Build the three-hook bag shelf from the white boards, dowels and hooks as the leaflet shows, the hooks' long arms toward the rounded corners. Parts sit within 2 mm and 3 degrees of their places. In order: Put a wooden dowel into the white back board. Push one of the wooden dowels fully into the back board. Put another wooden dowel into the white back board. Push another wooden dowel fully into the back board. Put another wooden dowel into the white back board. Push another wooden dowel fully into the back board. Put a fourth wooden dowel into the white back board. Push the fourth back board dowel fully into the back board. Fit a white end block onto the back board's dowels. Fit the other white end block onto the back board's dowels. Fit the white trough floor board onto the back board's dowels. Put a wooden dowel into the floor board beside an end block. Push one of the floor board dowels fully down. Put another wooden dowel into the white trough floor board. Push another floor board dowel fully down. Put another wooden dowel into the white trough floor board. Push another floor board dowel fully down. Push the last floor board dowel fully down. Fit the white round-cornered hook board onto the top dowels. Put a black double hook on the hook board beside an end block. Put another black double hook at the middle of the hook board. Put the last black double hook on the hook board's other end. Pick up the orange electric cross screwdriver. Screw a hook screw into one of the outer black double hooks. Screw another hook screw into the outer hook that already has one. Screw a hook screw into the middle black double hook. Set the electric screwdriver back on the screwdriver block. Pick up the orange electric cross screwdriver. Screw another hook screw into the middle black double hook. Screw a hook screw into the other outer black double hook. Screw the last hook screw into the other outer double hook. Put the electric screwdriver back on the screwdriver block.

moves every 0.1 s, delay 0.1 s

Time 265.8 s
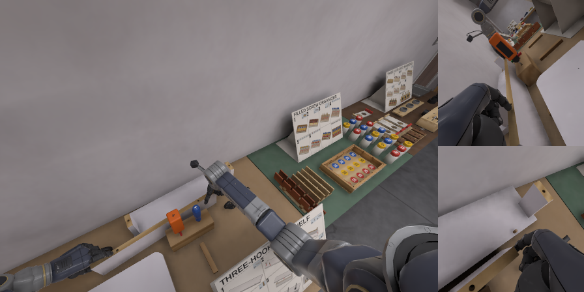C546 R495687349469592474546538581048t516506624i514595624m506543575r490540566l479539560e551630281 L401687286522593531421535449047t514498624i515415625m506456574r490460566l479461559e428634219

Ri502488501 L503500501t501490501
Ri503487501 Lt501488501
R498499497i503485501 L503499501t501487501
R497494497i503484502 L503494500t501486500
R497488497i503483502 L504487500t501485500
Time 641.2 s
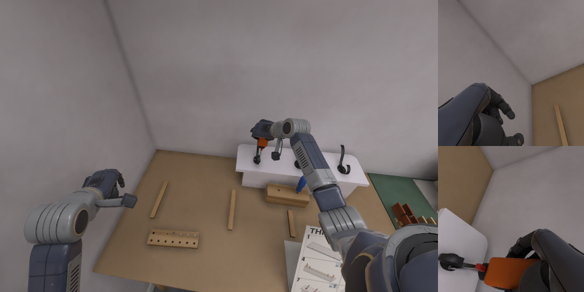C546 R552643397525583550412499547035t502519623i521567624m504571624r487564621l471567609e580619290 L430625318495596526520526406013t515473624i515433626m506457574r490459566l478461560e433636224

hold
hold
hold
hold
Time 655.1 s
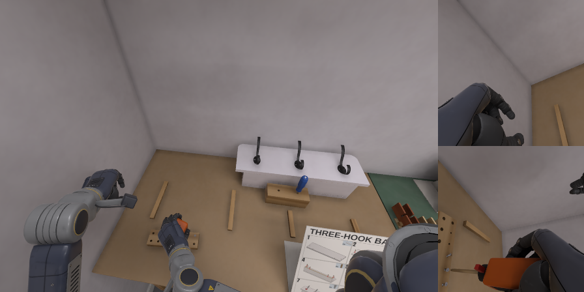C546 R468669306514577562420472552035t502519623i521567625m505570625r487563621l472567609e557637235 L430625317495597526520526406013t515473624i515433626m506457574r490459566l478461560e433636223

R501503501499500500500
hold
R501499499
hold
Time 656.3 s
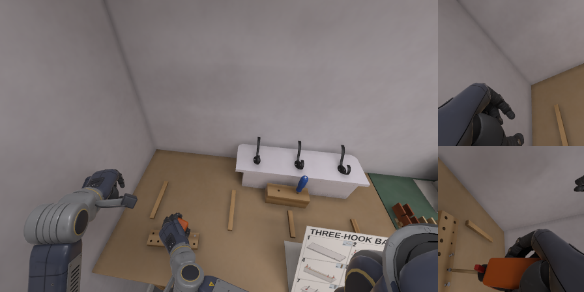C546 R468670307514578562419473553035t502519623i522566625m505570625r487563621l473568609e557637236 L430625317495597526520526406013t515473624i515433626m506457574r490459566l478461560e433636223

R501500499
R500502500
R500502500
hold
R501501499
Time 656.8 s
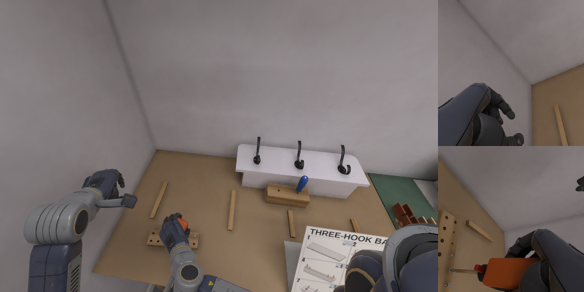C546 R468671308514578562419473553035t501518623i522566625m505570625r487563621l473568609e557637238 L430625317495597526520526406013t515473624i515433626m506457574r490459566l478461560e433636223

hold
hold
hold
hold
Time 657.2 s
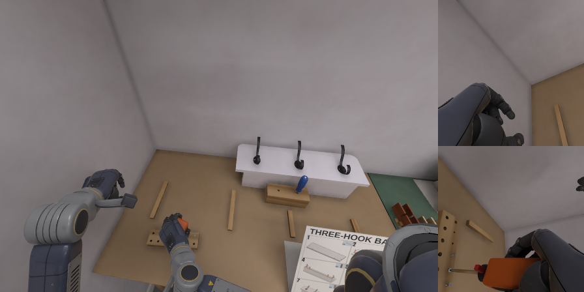C546 R468671308514578561419473553035t501519623i522566625m505570625r487563621l473568609e557637238 L430625317495597526520526406013t515473624i515433626m506457574r490459566l478461560e433636223

hold
Rt507540487m500488495r501500500l500498500
hold
hold
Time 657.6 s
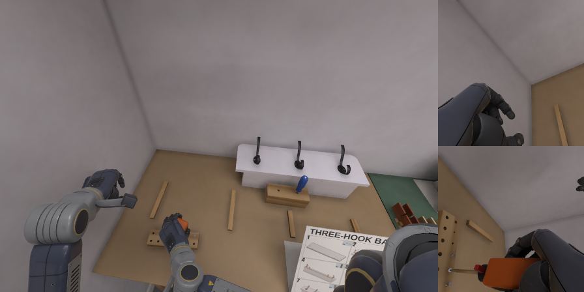C546 R468671308514578561419473553035t501518623i522566625m505570625r487563621l473568609e557637238 L430625317495597526520526406013t515473624i515433626m506457574r490459566l478461560e433636223

R501498499
R501495498m500488496r500498499
R502491497
R503487496
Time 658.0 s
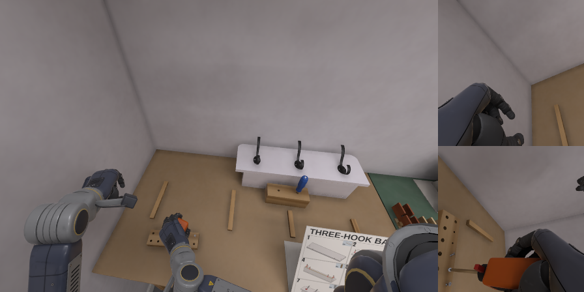C546 R468671307514578561419473553035t502518623i522566625m505570624r488564621l473567609e557637237 L430625317495597526520526406013t515473624i515433626m506457574r490459566l478461560e433636223

R503486496
R502491497
hold
R501498500
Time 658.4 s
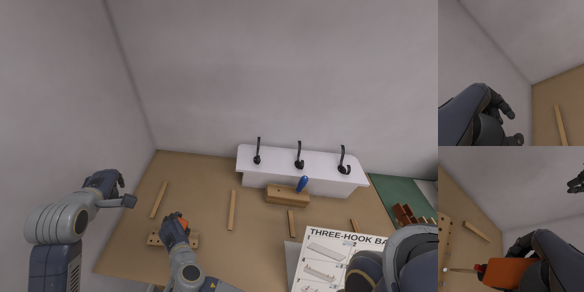C546 R469666306514578561419473553035t502518623i522566625m506570624r488563621l473567609e557637234 L430625317495597526520526406013t515473624i515433626m506457574r490459566l478461560e433636223

hold
hold
R500501499501501500500
R499503499501501499500
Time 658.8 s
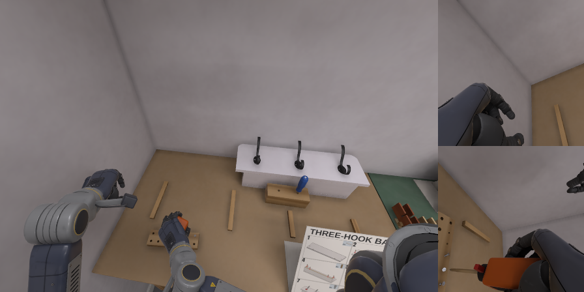C546 R469666307514578561419473553035t502518623i522566625m506570624r488563621l473567609e557637234 L430625317495597526520526406013t515473624i515433626m506457574r490459566l478461560e433636223

R500502499501501499500
hold
hold
hold
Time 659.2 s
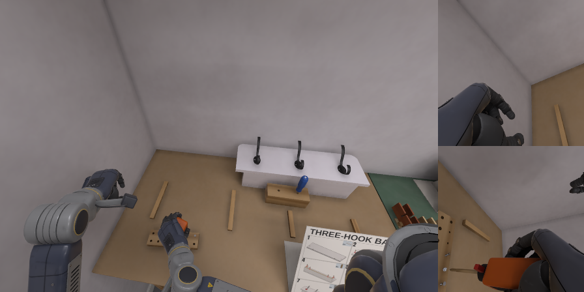C546 R469667307516577562420473553035t502518623i522566625m506570624r488563621l473567609e557637239 L430625317495597526520526406013t515473624i515433626m506457574r490459566l478461560e433636223

R501500496502500500500
R500503493504500500500e499499490
R500504492504501500500e499499492
R500504492504501500500
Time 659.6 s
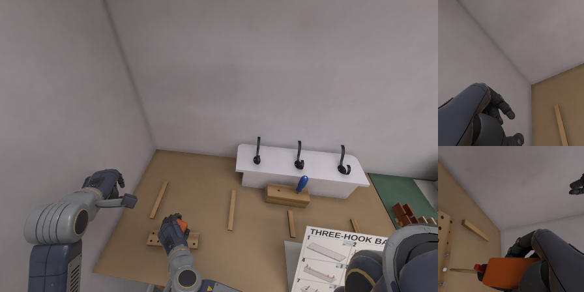C546 R468668306516575564420471553035t502518623i522566625m506570624r488563621l473567609e557637236 L430625317495597526520526406013t515473624i515433626m506457574r490459566l478461560e433636223

R500504492504501500500
R501504492504500500500
R501503495503500500500
R500503497
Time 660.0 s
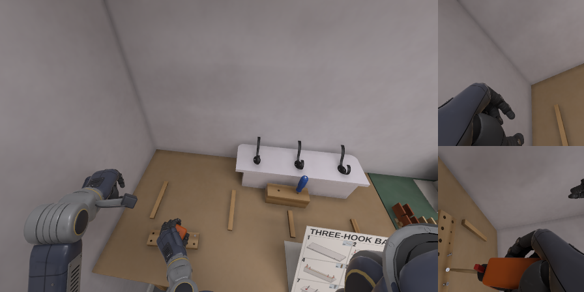C546 R468670303516571569421468552035t502518623i522566625m506570624r488563621l473567609e557637235 L430625317495597526520526406013t515473624i515433626m506457574r490459566l478461560e433636223

hold
hold
hold
hold
R502499499501500500500t507540487i498482493l501498500
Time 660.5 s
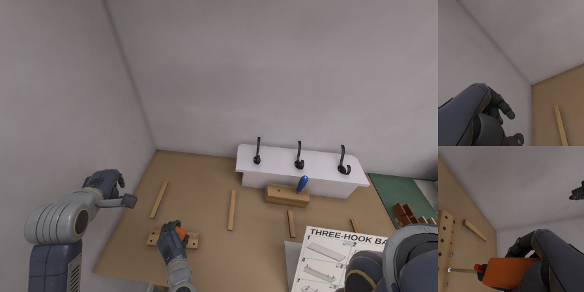C546 R468671303516570569421468552035t502518623i522566625m506570624r488563621l473567609e557637236 L430625317495597526520526406013t515473624i515433626m506457574r490459566l478461560e433636223

hold
hold
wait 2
R501498498
hold
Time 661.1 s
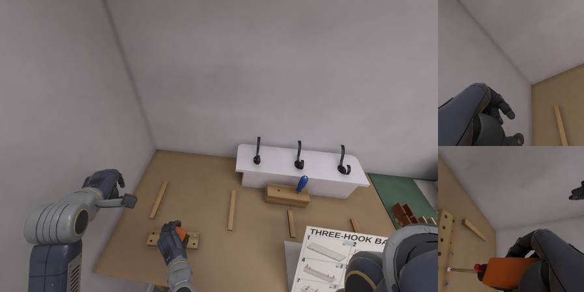C546 R468671303517569570421467551035t503518623i522566624m505570624r488563621l474567609e558637236 L430625317495597526520526406013t515473624i515433626m506457574r490459566l478461560e433636223

hold
Rl499499500
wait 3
R501499498
hold
hold
R501499499m499489496l501500500
hold
hold
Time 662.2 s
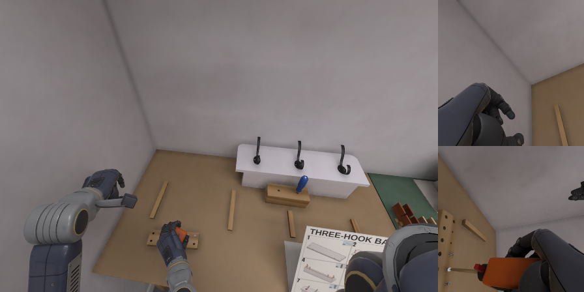C546 R468671302516569570421467551035t502518623i522566624m505570624r488563621l473567609e558637236 L430625317495597526520526406013t515473624i515433626m506457574r490459566l478461560e433636223

R501501499
R500502500
R500502500
R501501500
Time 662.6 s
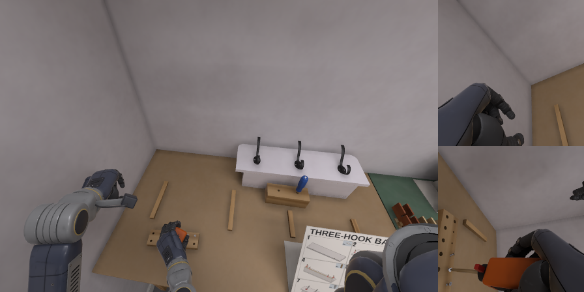C546 R468672303516569570421467551035t502518623i522566624m505570624r488563621l474567609e557637237 L430625317495597526520526406013t515473624i515433626m506457574r490459566l478461560e433636223

hold
R501501499l499499500
hold
R501501500
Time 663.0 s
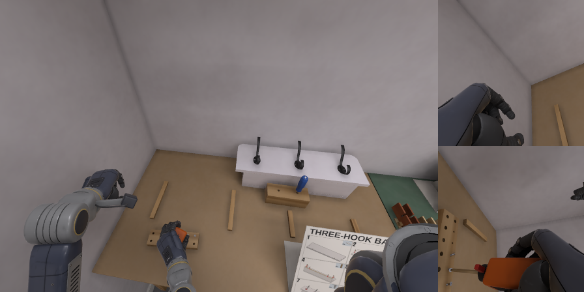C546 R468672303517569570421467551035t502518623i522566624m505570624r488563621l473568609e557637237 L430625317495597526520526406013t515473624i515433626m506457574r490459566l478461560e433636223

hold
hold
hold
hold
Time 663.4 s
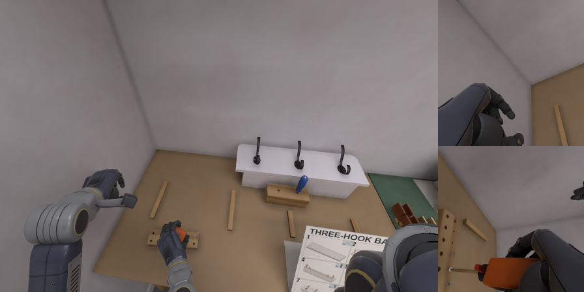C546 R468672303517569570421467551035t502518623i522566624m505570624r488563621l472568609e557637238 L430625318495597526520526406013t515473624i515433626m506457574r490459566l478461560e432636224

R501500499
R501498499
R501493498
R502490496
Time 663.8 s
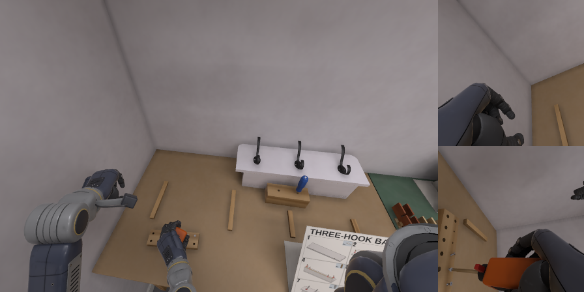C546 R468672303517569570421467551035t502518623i522567624m505570624r488563621l473568609e558637237 L430625317495597525520526406013t515473624i515433626m506457574r490459566l478461560e433636223

R502487494
R503487494
R503491497
hold
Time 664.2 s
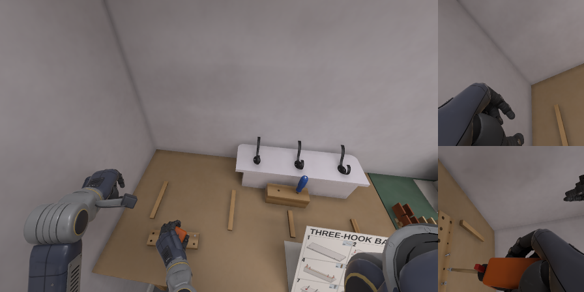C546 R469668301517570570421467551035t502518623i522567624m505570624r488563621l472568609e558637234 L430625317495597526520526406013t515473624i515433626m506457574r490459566l478461560e433636223

hold
hold
hold
hold
R507491503499503500500t506540486l501498500
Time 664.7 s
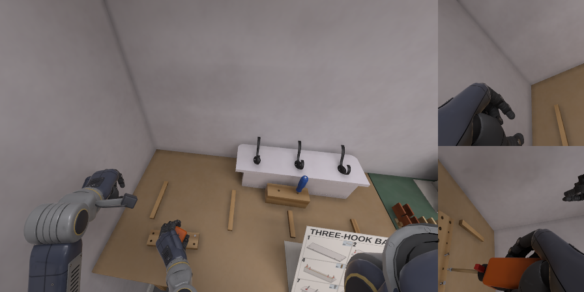C546 R469667301517570570421467551035t502518623i522567624m505570624r488563621l472568609e558637233 L430625317495597526520526406013t515473624i515433626m506457574r490459566l478461560e433636223

R515483508498505500500
R523475515498508500500
R529469518498510501500
R533464522497511501500
